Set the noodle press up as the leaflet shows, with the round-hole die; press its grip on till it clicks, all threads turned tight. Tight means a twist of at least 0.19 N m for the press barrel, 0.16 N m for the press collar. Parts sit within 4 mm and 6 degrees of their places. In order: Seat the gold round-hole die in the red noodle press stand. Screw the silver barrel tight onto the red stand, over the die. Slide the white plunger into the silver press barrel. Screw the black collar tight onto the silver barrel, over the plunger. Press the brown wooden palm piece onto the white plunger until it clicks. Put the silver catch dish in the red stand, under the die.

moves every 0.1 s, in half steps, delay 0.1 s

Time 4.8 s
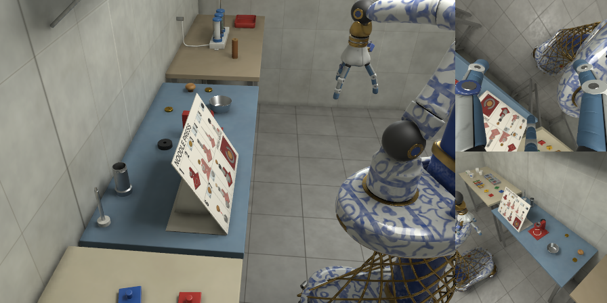C535 R605653562499600500525500403142t500418647i571541647m429541647e661582504

hold
R500494500
R500480500e500482500
R500464500e500464500
R500454500e500456500
R500450500e500458500
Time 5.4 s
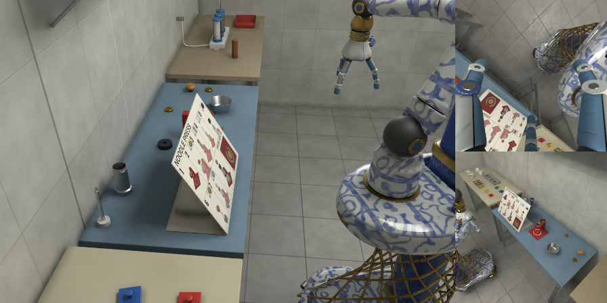C535 R605648562499600500525500403142t500418647i571541647m429541647e661578503

R500454500e500458500
R500460500e500458500
R500468500e499458502
R498482499e499470502
hold
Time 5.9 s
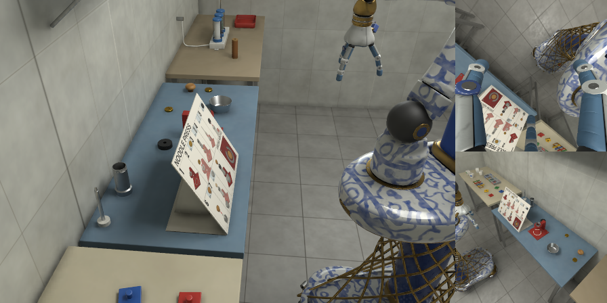C535 R605637562499600500525500403142t500418647i571541647m429541647e661567503

hold
hold
hold
hold
B502497496
B507492489
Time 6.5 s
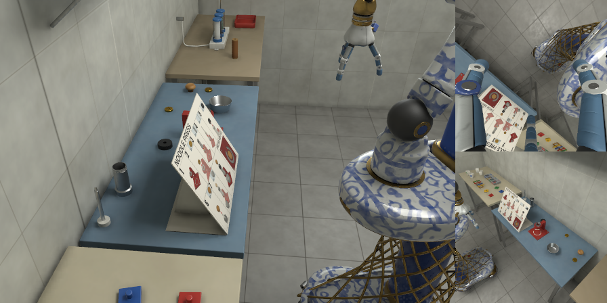C535 R605637562499600500525500403142t500418647i571541647m429541647e661565504

R499500502 B513484479
B519477469
B524470460
B529464453
B532459446
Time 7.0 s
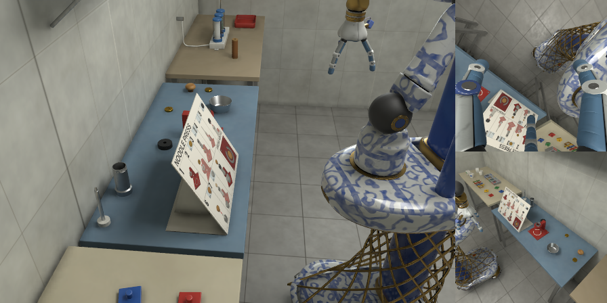C535 R602637574499600500515500401142t500418647i571541647m429541647e652565509

B536454439
B538451435
B540448432
B541445429
B542444427
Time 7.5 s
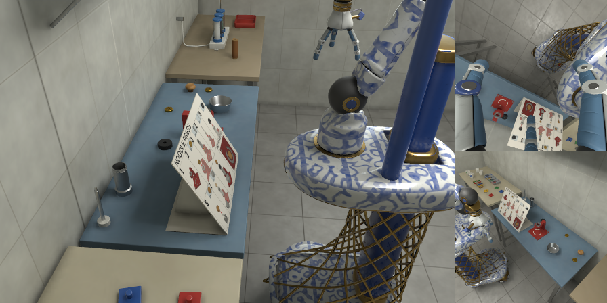C535 R598637601499600500491500400142t500418647i571541647m429541647e633565526

B542445428
B541447430
B539449433
B536452437
B533457444
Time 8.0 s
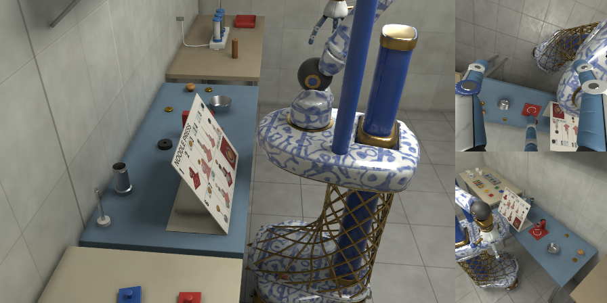C535 R602637633499600500465500406142t500418647i571541647m429541647e616565550

B530461449
B526468457
B521475466
B515482475
B510488484
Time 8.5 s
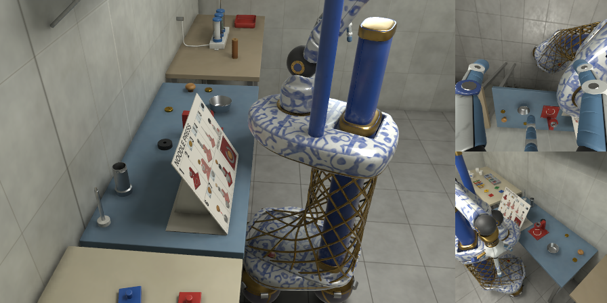C535 R609637651499600500450500413142t500418647i571541647m429541647e608565569

hold
hold
hold
hold
hold
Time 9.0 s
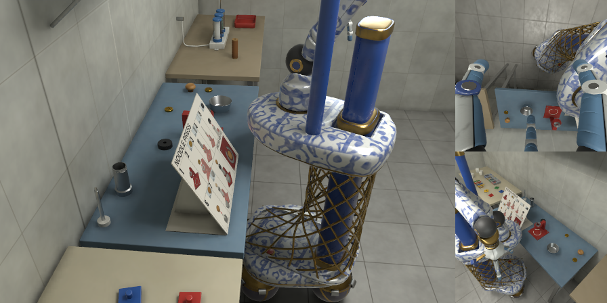C535 R610637652499600500448500414142t500418647i571541647m429541647e607565572

R481512506500502500500t500505500i495497500m505497500
R459524510t500511500i491495500m509495500
R441536517500506500500t500511500i490494500m510494500
R428544519500508500500t500509499i491495499m509495499
R413552523500510500500t500507500i491495500m509495500
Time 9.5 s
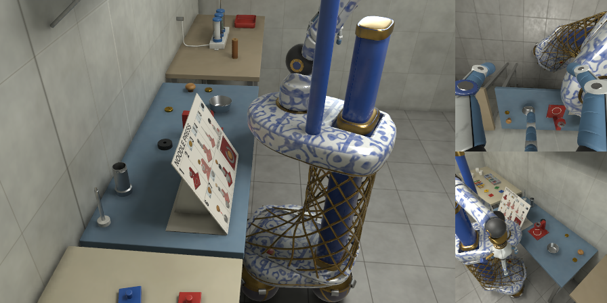C535 R600643655499600500445500416125t500429647i561535647m439535647e605564575

R403558526502512499500t500505500i490495500m510495500
R397562526502514501500t500506500i490494500m510494500
R395562527501514502500t500507500i490494500m510494500
R403558526501512502500t500508500i490494500m510494500e406478565
R417548524502510501500t500508500i490494500m510494500e444492556
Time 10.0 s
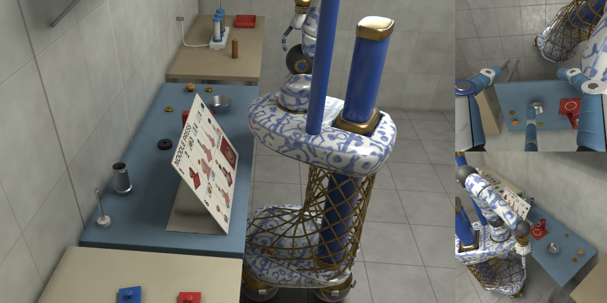C535 R574659662500600499436499423096t500440647i546527647m454527647e589557591

R422542527504510501500t500508500i490494500m510494500e512512563
R418548539502512501500t500508500i490494500m510494500e546530593
R408554550502514501500t500509500i496497500m504497500
R402556556502514501500t500510500i495497500m505497500
R400556556502514501500t500512500
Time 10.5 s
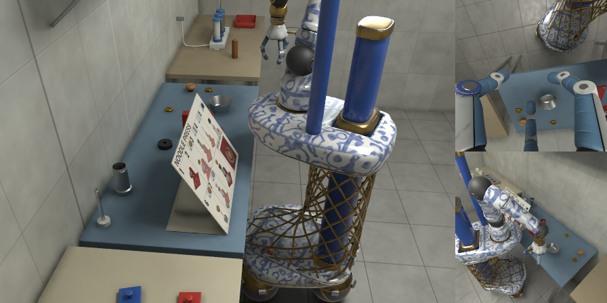C535 R551673671500600500428500431068t500453647i534519647m466519647e588561613

R404560557502514501500t500504499i493496498m507496498
R402562558502514499500t500517496i476487491m524487491e446558601
R403564553502512499500t500504500i500501500m500501500e448568594
R403566552502514501500t500512498i491495497m509495497e459584593
R406564555502514501500t500496502i512507504m488507504e456588584
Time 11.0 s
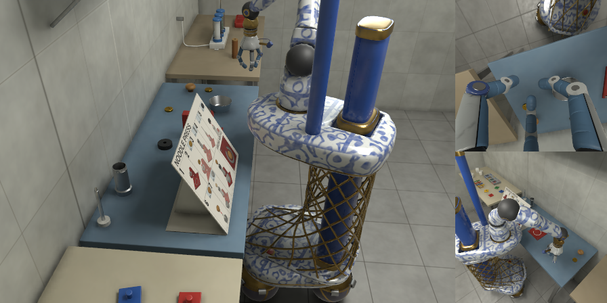C535 R525690686501600499420500440039t500468645i522513644m478513644e578577643

R406558557502514501500t500496501e449592573
R402558558502514501500e439594562
R403556560502514501500i504502501e434602553
R405554561502514501500
R408552562503514503500
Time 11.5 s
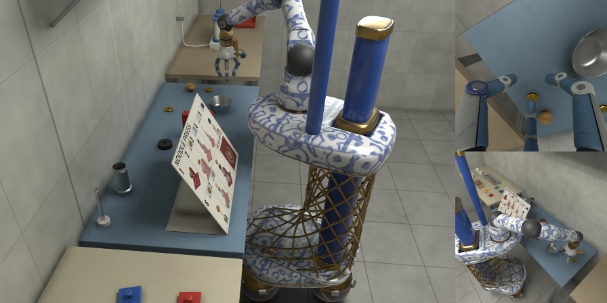C535 R499707701501600498413500451054t500465646i530518647m470518647e562604663

R411550559503512503500
R422546552502510501500
R445536539502506501500
R469524524
R489510514503502503500
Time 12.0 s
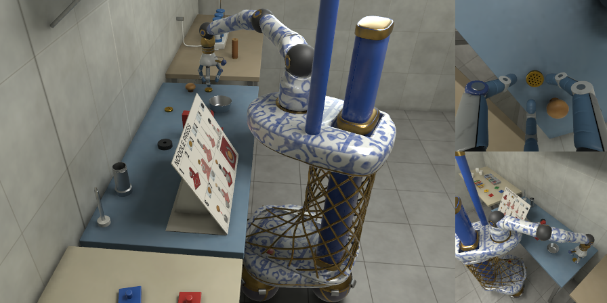C535 R480720714501600499409500458055t500465646i530518647m469518647e539629665

hold
hold
hold
hold
R499502498
R499514490
